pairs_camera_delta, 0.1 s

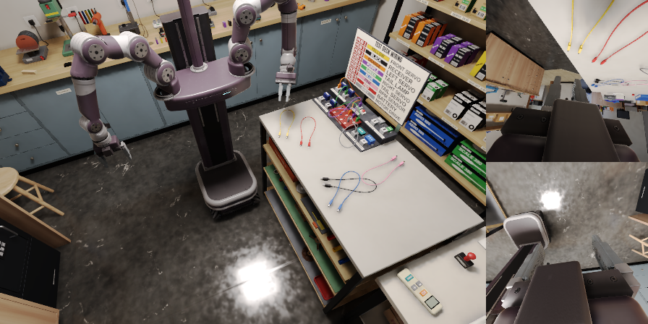R -567 -8 1167, 8 62 78, -93 33 -17, 94. L 199 -309 1269, -9 98 19, 98 12 -17, 25. Base. Camera 978, -8 -63 -78

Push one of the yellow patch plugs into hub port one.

R: position x=-1 y=-1 z=+1 rotation rx=-0.1 ry=+0.0 rz=+0.0 | L: position x=-1 y=+3 z=+2 | base forward=+0 left=+0 turn_left=+0.0
